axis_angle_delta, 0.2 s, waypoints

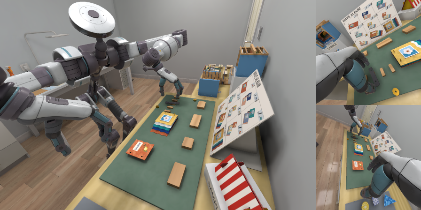R 698 -452 224, -1 0 -100, 34 94 -1, 77, tips 21 9 153, 30 107 155, 6 107 154. L 611 119 86, 2 -1 -100, -95 -30 -1, 77, tips 21 -10 154, 30 -106 155, 6 -107 154. Camera 1048 -542 506, -54 65 -53, 80 60 -7

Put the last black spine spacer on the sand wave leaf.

right position: 0.0 0.0 0.0; gripper: 7.7; thumb: 0.0 0.0 0.0; index: 0.0 0.0 0.0; middle: 0.0 0.0 0.0
left position: -0.2 0.2 -0.3; rotation: 0.18 0.14 0.97 3.1; gripper: 7.6; thumb: 0.0 0.0 0.0; index: 0.0 0.0 0.0; middle: 0.0 0.0 0.0
